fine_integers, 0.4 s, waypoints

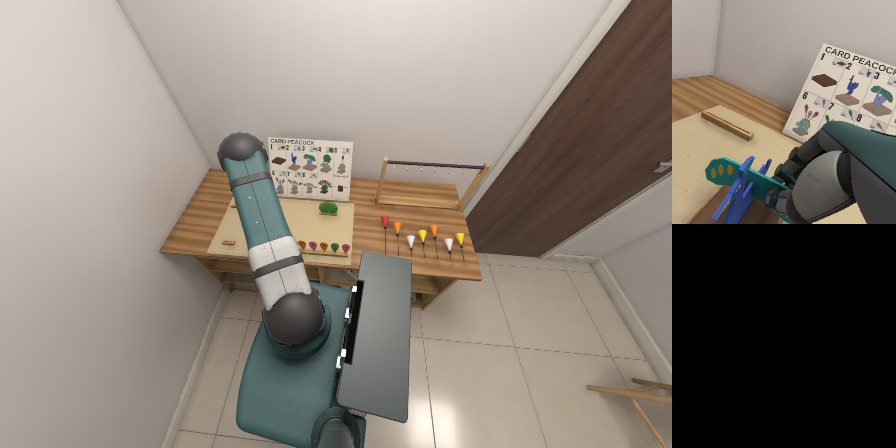R 387 -419 877, 42 -4 -91, 16 -98 12, 0, tips 15 39 123, 21 53 125, 5 51 125. Base. Head -78 54. Camera -45 102 1718, 12 -57 -81, -98 -21 0
38682,-41870,87705,29740,2741,6542,0,1550,3881,12347,2098,5254,12514,459,5138,12493,0,0,0,-13580,9496

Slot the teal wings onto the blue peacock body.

38603,-41923,87263,29729,2752,6561,0,1621,4978,11952,2019,4605,12253,485,4715,12338,6,0,-6,-13575,9497
